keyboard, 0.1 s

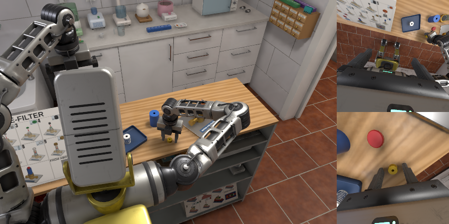R 15 915 786, 0 100 1, 97 0 -24, 51. L -273 467 616, 0 100 0, 94 0 35, 110. Base. Camera 931, 1 68 73, 100 -1 0

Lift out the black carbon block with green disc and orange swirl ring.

R> r4
